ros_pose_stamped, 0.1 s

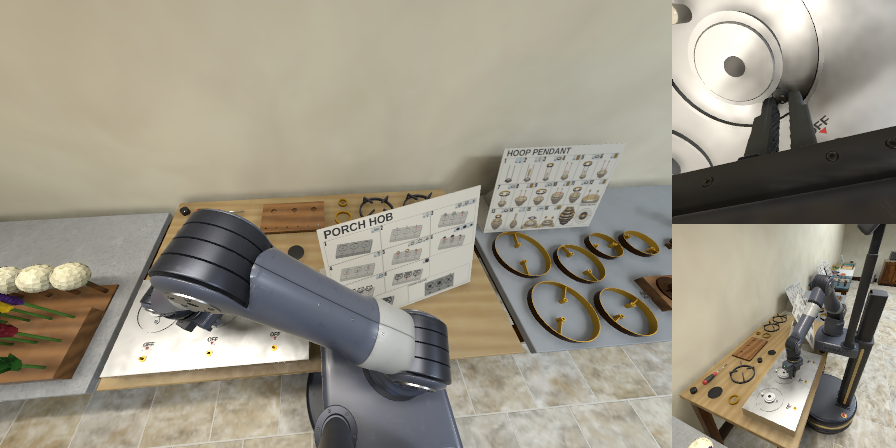R 205 493 79, 0 0 -100, -51 -86 0, 12. Base. Camera 13 149 778, 59 -5 -81, -9 -100 0
pose: {position: {x: 0.2046, y: 0.4932, z: 0.0795}, orientation: {x: 0.964, y: -0.265, z: 0.000, w: 0.002}}
gripper: {position: 0.0124}
base: {forward: 0.0000, left: 0.0000, turn_left: 0.000}

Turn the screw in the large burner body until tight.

pose: {position: {x: 0.2033, y: 0.4902, z: 0.0798}, orientation: {x: 1.000, y: -0.010, z: 0.001, w: 0.002}}
base: {forward: -0.0001, left: 0.0000, turn_left: 0.000}
